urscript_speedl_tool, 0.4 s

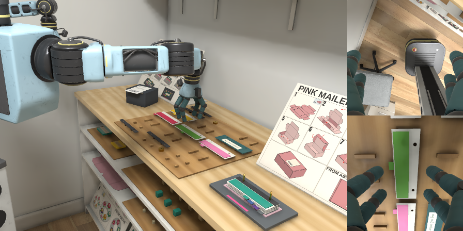R 78 457 1179, -1 100 -1, 84 1 53, 55, tips 19 -36 131, 19 35 131, -19 35 131, -19 -35 131. L -482 301 1314, 0 100 0, 88 0 -48, 112, tips 19 66 131, 19 -66 131, -19 -66 131, -19 66 131. Base. Camera 538, 1 36 93, 100 -4 0

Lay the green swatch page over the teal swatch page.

speedl(in_tool([0.001, 0.001, 0.013, 0.00, 0.00, 0.00]), a=5) # right
rq_move(129) # right
set_thumb([0.000, 0.000, 0.000]) # right
set_index([0.000, 0.000, 0.000]) # right
set_middle([0.000, 0.000, 0.000]) # right
set_ring([0.000, 0.000, 0.000]) # right
speedl(in_tool([-0.001, 0.001, 0.000, 0.00, 0.00, 0.00]), a=5) # left
rq_move(0) # left
set_thumb([0.000, 0.000, 0.000]) # left
set_index([0.000, 0.000, 0.000]) # left
set_middle([0.000, 0.000, 0.000]) # left
set_ring([0.000, 0.000, 0.000]) # left
set_base([0.000, 0.000, 0.000])
